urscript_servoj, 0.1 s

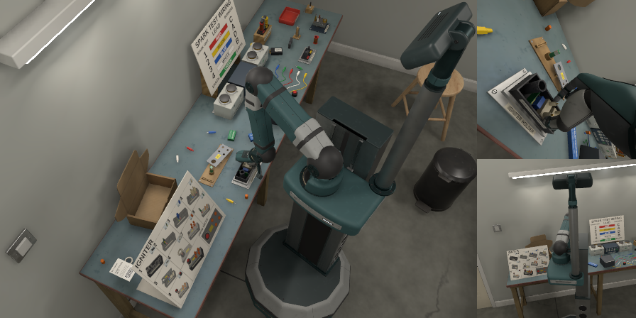R joints 99 63 132 -54 -34, -5 -375 55, -35 -6 -93, 30 -95 -5, 24, tips 15 20 124, 15 75 125, 6 44 64. Torso joints 791. Base. Camera 821 296 1614, -43 -38 -82, -65 76 0
servoj([1.7263, 1.1050, 2.3043, -0.9485, -0.5936])
rq_move(190)
set_thumb([0.015, 0.020, 0.124])
set_index([0.015, 0.075, 0.125])
set_middle([0.006, 0.044, 0.064])
set_torso([0.791])
set_base([0.000, 0.000, 0.0000])

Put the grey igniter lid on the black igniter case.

servoj([1.7261, 1.0547, 2.3358, -0.9287, -0.5936])
set_index([0.015, 0.074, 0.125])
set_middle([0.006, 0.043, 0.071])
set_base([0.000, 0.000, 0.0001])
